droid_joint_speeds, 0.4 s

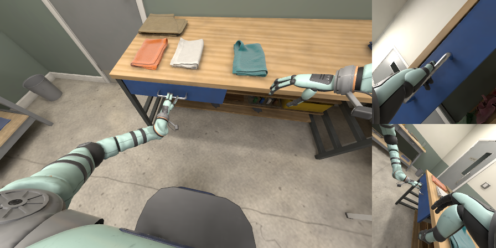R joints 48 76 -22 111 123 -65 -10, 524 -218 907, 11 22 -97, 44 86 25, 52, tips 13 7 105, 18 71 105, 3 71 105. L joints 40 39 -56 78 -56 -61 143, 641 215 670, 84 0 -54, -54 0 -84, 0, tips 54 -81 66, 19 -68 89, 4 -63 89. Torso joints 142. Base. Head 12 46. Camera 205 15 1231, 47 14 -87, 19 -98 -5

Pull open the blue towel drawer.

[0.00, 0.00, 0.00, 0.00, 0.00, 0.00, 0.00, 0.35, 0.000, 0.000, 0.000, 0.000, 0.000, 0.000, 0.000, 0.000, 0.000, 0.00, 0.00, 0.00, 0.01, 0.00, 0.00, 0.00, 1.00, 0.000, 0.000, 0.000, 0.001, 0.021, -0.014, 0.000, 0.010, -0.009, 0.000, 0.000, 0.000, 0.000, 0.00, 0.00]
